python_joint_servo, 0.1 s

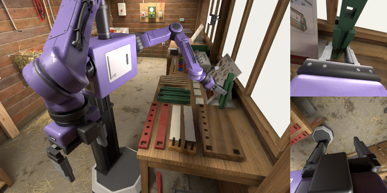R joints 158 -13 -48 115 48 -73 -39, 366 -459 328, 0 0 -100, 0 -100 0, 94. L joints 113 54 38 109 0 63 96, 628 341 168, 83 25 -50, 29 -96 0, 39. Torso joints 835. Base. Camera 604 -593 638, -42 74 -53, 88 48 -2
right.servo_j([2.763, -0.226, -0.846, 2.014, 0.844, -1.273, -0.673])
right.gripper.move(0.094)
left.servo_j([1.981, 0.950, 0.662, 1.906, 0.007, 1.099, 1.676])
left.gripper.move(0.039)
torso.move(0.835)
base.move(0.000, 0.000, 0.000)

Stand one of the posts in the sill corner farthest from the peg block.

left.servo_j([1.946, 0.938, 0.664, 1.890, -0.023, 1.099, 1.705])
left.gripper.move(0.029)
